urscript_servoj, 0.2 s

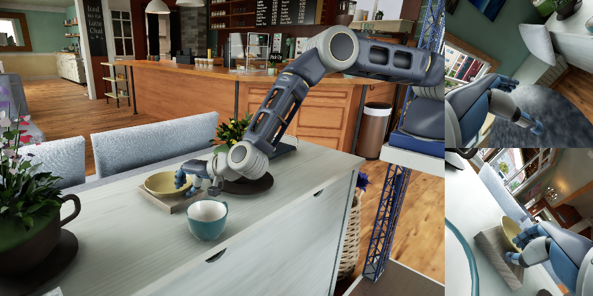R joints 33 74 16 72 63 -55 -43, 789 -529 43, 13 -43 -89, 26 -85 45, 21, tips 13 22 105, 17 56 106, 3 56 106, -11 56 102. L joints -16 -7 -9 126 -13 24 17, 599 87 380, 0 0 -100, -100 0 0, 81, tips 13 10 103, 18 -89 104, 3 -89 105, -11 -90 102. Torso joints 610. Camera 1159 29 408, -63 -69 -35, -74 67 2
servoj([0.5681, 1.2869, 0.2781, 1.2603, 1.0924, -0.9608, -0.7450]) # right
rq_move(190) # right
set_thumb([0.013, 0.022, 0.105]) # right
set_index([0.017, 0.056, 0.106]) # right
set_middle([0.003, 0.056, 0.106]) # right
set_ring([-0.011, 0.056, 0.102]) # right
servoj([-0.2857, -0.1138, -0.1527, 2.1946, -0.2284, 0.4275, 0.3046]) # left
rq_move(0) # left
set_thumb([0.013, 0.010, 0.103]) # left
set_index([0.018, -0.089, 0.104]) # left
set_middle([0.003, -0.089, 0.105]) # left
set_ring([-0.011, -0.090, 0.102]) # left
set_torso([0.610])

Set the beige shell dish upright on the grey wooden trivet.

servoj([0.5682, 1.2757, 0.2787, 1.2729, 1.0944, -0.9630, -0.7439]) # right
rq_move(75) # right
set_thumb([0.013, 0.000, 0.105]) # right
set_index([0.017, 0.079, 0.106]) # right
set_middle([0.003, 0.077, 0.106]) # right
set_ring([-0.011, 0.077, 0.102]) # right
